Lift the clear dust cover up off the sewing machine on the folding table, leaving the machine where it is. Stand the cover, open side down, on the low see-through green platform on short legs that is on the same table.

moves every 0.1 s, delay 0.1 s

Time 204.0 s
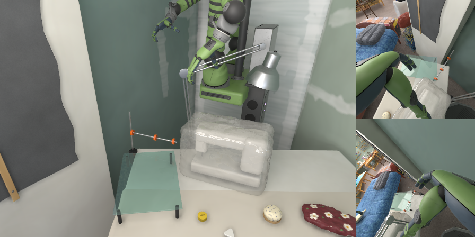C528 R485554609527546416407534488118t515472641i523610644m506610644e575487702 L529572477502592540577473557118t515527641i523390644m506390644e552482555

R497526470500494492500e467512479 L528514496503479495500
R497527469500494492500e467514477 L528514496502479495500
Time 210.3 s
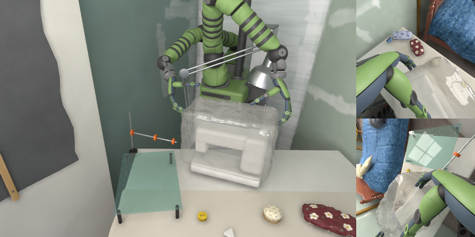C528 R517607505584521449454578457118t515472641i523610643m506612643e540550618 L596612470447584489423458548118t515528641i523389643m506389643e539497524

R505493500499499498500m500493502
Li500506501
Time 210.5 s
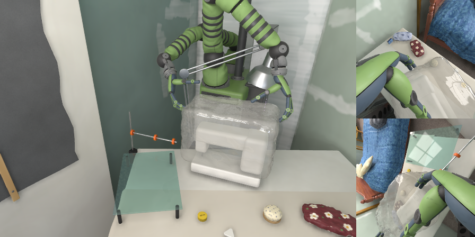C528 R517605505584521449454578457118t515472641i523610644m506612644e540549618 L596609470447584489423458548118t515528641i523389643m506389643e540495527

hold
hold
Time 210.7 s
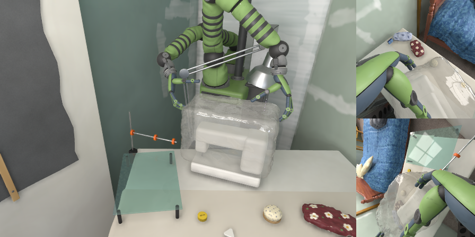C528 R517604505584521449454578457118t515472641i523610644m506612644e540549618 L596609471447584489423458548118t515528641i523389643m506389643e540495527

Rm501493501 Li500506502
Rm501492501 Lm500506501
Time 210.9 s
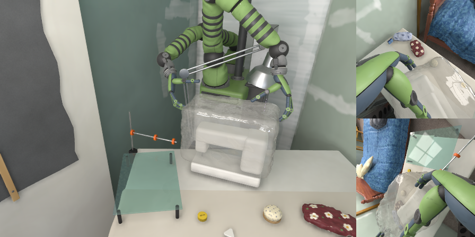C528 R517604505584521449454578457118t515472641i523610644m506612644e540549618 L596609470448584489423458548118t515528641i523389643m506389643e540495527

Le493506493
Ri500500499 Le488509489
